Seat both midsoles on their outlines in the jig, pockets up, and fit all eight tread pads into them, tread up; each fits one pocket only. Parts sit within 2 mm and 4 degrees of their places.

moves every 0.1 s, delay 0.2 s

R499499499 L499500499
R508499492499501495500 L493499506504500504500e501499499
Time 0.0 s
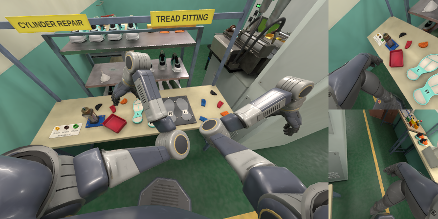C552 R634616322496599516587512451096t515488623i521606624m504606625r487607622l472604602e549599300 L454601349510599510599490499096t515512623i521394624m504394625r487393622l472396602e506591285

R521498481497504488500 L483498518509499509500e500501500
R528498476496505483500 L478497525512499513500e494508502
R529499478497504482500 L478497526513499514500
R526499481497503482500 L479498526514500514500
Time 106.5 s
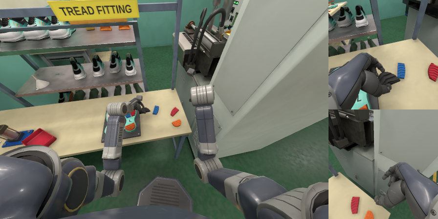C552 R542606355477587545589501545033t515514624i515580626m506543574r490540566l478539559e544623273 L460639365546588513527500404023t515480625i515429625m507457572r490460565l478461558e443631264

L449498515500508500500
L450500515500507501500
L450503515501507501500
L450507515501508500500
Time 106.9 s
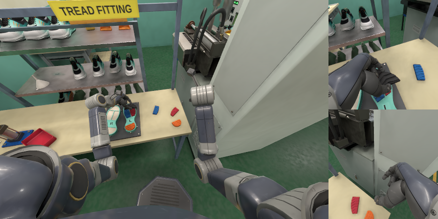C552 R543606355477587545589501545033t515514624i515580626m506543574r490540566l478539559e544623273 L437638372547588507515500401023t515480625i515429625m507457572r490460565l478461558e435627275

L451511514500508500500
L453515514500507501500
L457524513500507501500
L464530511500507501500
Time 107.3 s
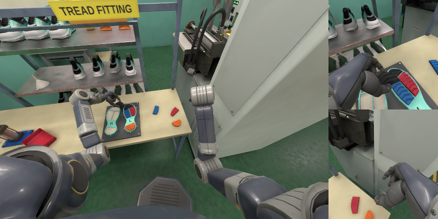C552 R543606355477587545589501545033t515514624i515580626m506543574r490540566l478539559e544623273 L418642378548588502504500400023t515480625i515429625m507457572r490460565l478461558e427621283

L480526506500507501500
L494517501501507501500
L501509498
L502502498500501501500
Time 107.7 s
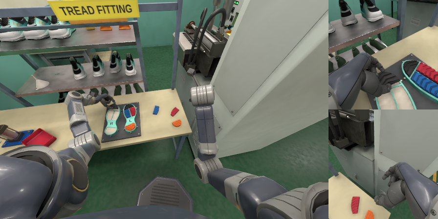C552 R543606355477587545589501545033t515514624i515580626m506543574r490540566l478539559e544623273 L405654382548588496492500400023t515480625i515429625m507457572r490460565l478461558e417610293

hold
L502499499500500500500
hold
L503501500500503500500
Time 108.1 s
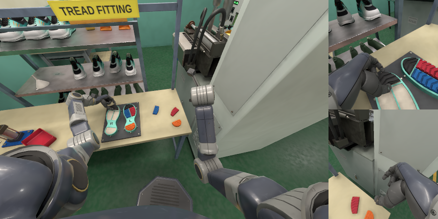C552 R543606355477587545589501545033t515514624i515580626m506543574r490540566l478539559e544623273 L405655382547588496490500400023t515480625i515429625m507457572r490460565l478461558e417610293

L504503501500505500500
L503503500
L501503499500501500500
L501503499
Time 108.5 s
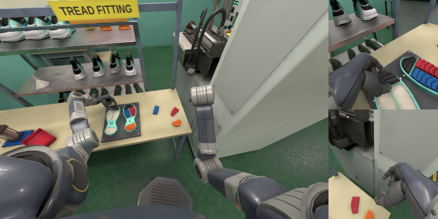C552 R543606355477587545589501545033t515514624i515580626m506543574r490540566l478539559e544623273 L406656383547588493486500401023t515480625i515429625m507457572r490460565l478461558e416608295

L501503499
hold
hold
hold
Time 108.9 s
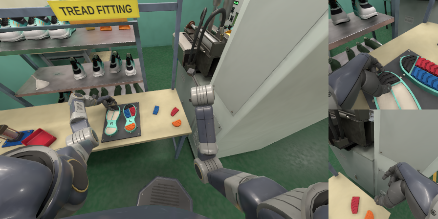C552 R543606355477587545589501545033t515514624i515580626m506543574r490540566l478539559e544623273 L406658383547588493486500401023t515480625i515428625m507457572r490460565l478461558e416608296

hold
hold
L502499498
hold
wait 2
